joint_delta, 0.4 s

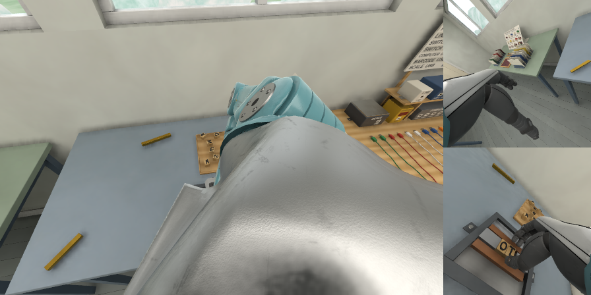R joints 37 58 -113 129 2 -100 158, 176 -322 46, 0 0 -100, 50 -87 0, 34, tips 15 22 124, 24 72 126, 7 70 125. L joints 34 50 -7 132 52 -107 37, 407 309 380, 0 0 -100, -100 0 0, 96, tips 15 12 123, 21 -106 124, 4 -106 125. Torso joints 494. Base. Head -70 51. Camera 48 -72 685, 22 -60 -77, -94 -34 0

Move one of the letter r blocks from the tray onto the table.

R551617511557499563418502t500499500i500501500m500502501
